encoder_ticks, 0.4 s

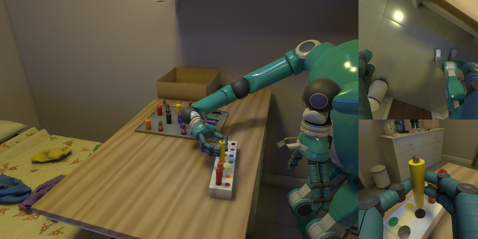R joints 80 26 -50 53 140 -74 -2, 524 96 894, -36 92 -15, 93 37 -1, 14, tips 0 -16 145, 12 15 146, -12 15 146. L joints 112 110 -87 125 -75 83 -51, 375 378 955, 0 0 -100, 0 -100 0, 126, tips 0 75 145, 12 -74 147, -12 -74 147. Torso joints 419. Camera 706 899 1411, -5 -90 -44, -100 8 -4
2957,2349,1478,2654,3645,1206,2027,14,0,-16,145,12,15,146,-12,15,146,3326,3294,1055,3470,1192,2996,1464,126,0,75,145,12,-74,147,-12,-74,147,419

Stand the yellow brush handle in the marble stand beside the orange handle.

2954,2345,1479,2646,3638,1204,2014,0,0,-3,140,12,4,142,-12,5,143,3326,3294,1055,3470,1193,2996,1464,126,0,75,145,12,-74,147,-12,-74,147,419
